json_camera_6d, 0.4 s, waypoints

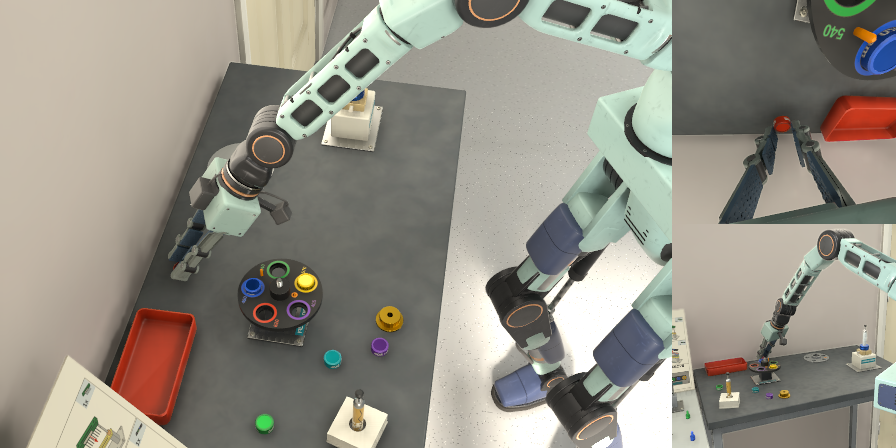R -237 56 1324, -54 63 56, 23 75 -61, 24. Camera 1105, 1 -64 -77
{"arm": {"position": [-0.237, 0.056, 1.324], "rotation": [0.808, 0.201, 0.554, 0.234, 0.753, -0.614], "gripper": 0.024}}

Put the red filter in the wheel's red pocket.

{"arm": {"position": [-0.191, 0.042, 1.250], "rotation": [0.766, 0.100, 0.635, 0.389, 0.714, -0.582], "gripper": 0.020}}
